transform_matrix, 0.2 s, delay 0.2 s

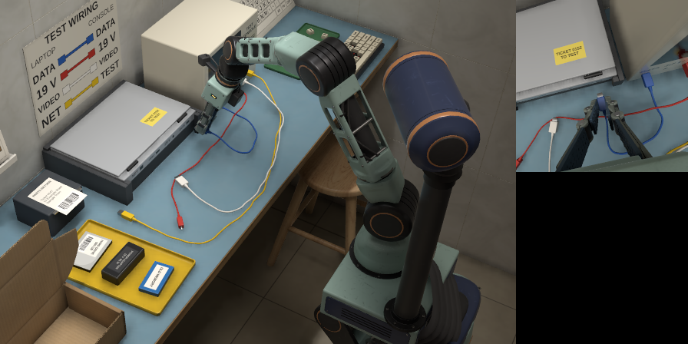R 590 -133 76, 36 1 -93, 2 -100 0, 16. Base. Camera -295 1242 1412, 34 -65 -68, -87 -49 4
matrix: 0.934 0.020 0.357 0.590 0.018 -1.000 0.009 -0.133 0.357 -0.002 -0.934 0.076; gripper: 0.016
base: 0.000 0.000 0.000

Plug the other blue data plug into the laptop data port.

matrix: 0.934 0.009 0.356 0.598 0.008 -1.000 0.005 -0.135 0.356 -0.002 -0.934 0.076; gripper: 0.000
